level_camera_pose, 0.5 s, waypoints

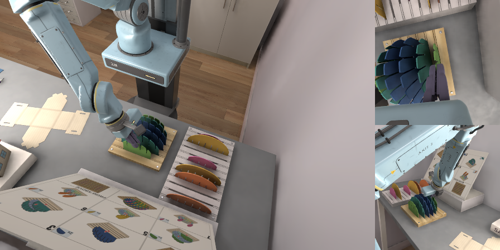R -108 578 307, 45 86 -22, -34 -7 -94, 1. Camera 1447, 9 82 56, 99 -11 0
R473644327545586478466493406001

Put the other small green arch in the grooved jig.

R472646327551583476466493406000
